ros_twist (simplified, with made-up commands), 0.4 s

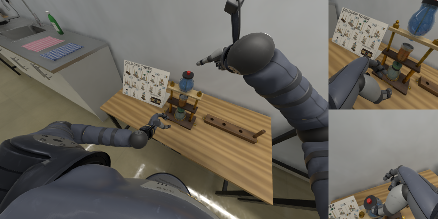R 557 9 1230, 47 61 -64, 79 -61 0, 51, tips 15 2 124, 15 91 126, 6 44 74, -10 41 65, -22 39 57. L 420 121 911, 47 -61 -64, -79 -62 0, 37, tips 15 -21 124, 24 -73 126, 6 -73 125, -10 -40 66, -22 -39 59. Base. Camera 119 26 1453, 56 21 -80, 35 -94 0

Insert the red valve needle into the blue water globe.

right_twist: {linear: {x: -0.003, y: -0.001, z: 0.003}, angular: {x: 0.00, y: 0.00, z: 0.00}}
right_gripper: {position: 0.051}
right_thumb: {thumb_x: 0.000, thumb_y: 0.000, thumb_z: 0.000}
right_index: {index_x: 0.000, index_y: 0.000, index_z: 0.000}
right_middle: {middle_x: 0.000, middle_y: 0.000, middle_z: 0.000}
right_ring: {ring_x: 0.000, ring_y: -0.003, ring_z: 0.003}
right_little: {little_x: 0.000, little_y: 0.000, little_z: 0.000}
left_twist: {linear: {x: 0.000, y: 0.000, z: 0.000}, angular: {x: 0.00, y: 0.00, z: 0.00}}
left_gripper: {position: 0.038}
left_thumb: {thumb_x: 0.000, thumb_y: 0.000, thumb_z: 0.000}
left_index: {index_x: 0.000, index_y: 0.000, index_z: 0.000}
left_middle: {middle_x: 0.000, middle_y: 0.000, middle_z: 0.000}
left_ring: {ring_x: 0.000, ring_y: 0.000, ring_z: 0.000}
left_little: {little_x: 0.000, little_y: 0.000, little_z: 0.000}
cmd_vel: {linear: {x: 0.000, y: 0.000}, angular: {z: 0.000}}
